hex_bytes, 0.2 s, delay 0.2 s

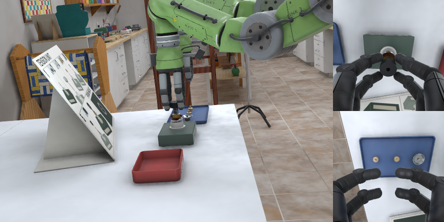R 33 242 1366, 0 100 0, -13 0 -99, 20, tips 18 -18 130, 18 18 130, -18 18 130, -18 -19 131. L -4 251 1115, 0 100 0, -12 0 -99, 19, tips 18 17 147, 18 -17 147, -18 -17 147, -18 17 147. Base. Camera 1262, -2 24 97, 99 10 0

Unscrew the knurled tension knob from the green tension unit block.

800800800800800800D658008008008008008008008008008008008008077F88007FC800D5CDA5800800800800800800800800800800800800800800800
